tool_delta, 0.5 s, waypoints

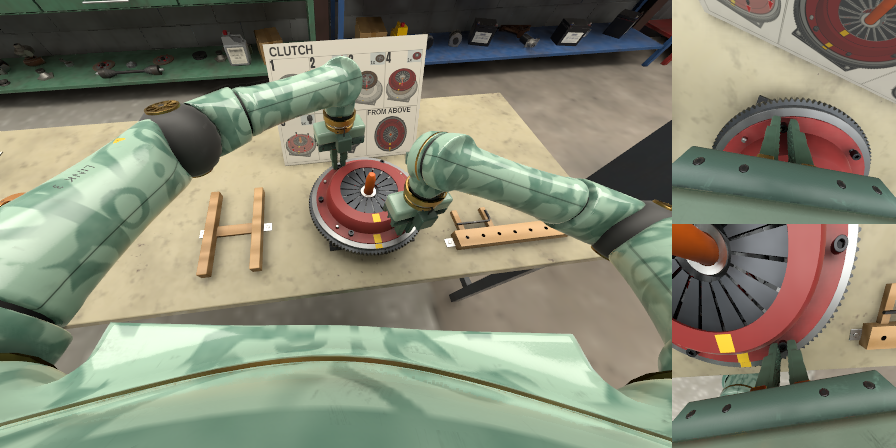R 153 448 240, 1 100 0, 96 -1 29, 12. L 7 446 438, 0 100 0, 95 0 30, 12. Base. Camera 529, 0 87 49, 100 0 0

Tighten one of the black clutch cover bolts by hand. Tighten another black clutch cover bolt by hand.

R501503500500500436515 L500496500499500437515 B500500500
